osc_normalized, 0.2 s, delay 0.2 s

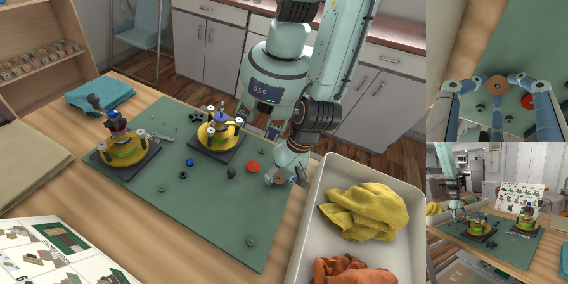R 411 181 29, 0 0 -100, 0 -100 0, 40, tips 0 -28 147, 26 15 147, -23 14 147. Base. Camera 821 136 553, -60 -27 -75, -49 87 8

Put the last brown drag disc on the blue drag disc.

[0.000, 0.000, 0.052, 0.000, 0.000, 0.000, 0.68, 0.000, 0.015, -0.006, -0.020, -0.011, -0.009, 0.017, -0.011, -0.010, 0.000, 0.000, 0.000]
